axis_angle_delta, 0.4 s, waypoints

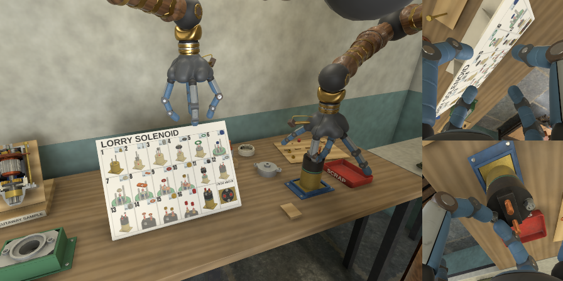R 378 -28 140, 3 -7 -100, 40 -91 7, 10, tips 0 -14 163, 144 0 159, 0 16 163, -144 0 159. L 504 384 319, 0 0 -100, -17 -99 0, 83, tips 0 51 179, 52 0 179, 0 -51 178, -52 0 179. Base. Camera -191 553 569, 86 -28 -43, -32 -95 -3

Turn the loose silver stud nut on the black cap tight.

right position: 0.0 0.0 -0.1; rotation: 0.18 0.00 -0.98 44.4; gripper: 0.0; thumb: 0.0 0.7 -0.6; index: -1.2 0.0 1.0; middle: 0.0 -1.1 -0.7; ring: 1.2 0.0 0.9
left position: 0.0 0.0 0.0; gripper: 8.3; index: -0.1 0.0 0.0; middle: 0.0 0.0 0.0; ring: 0.0 0.0 0.0
base: 0.0 0.0 0.0
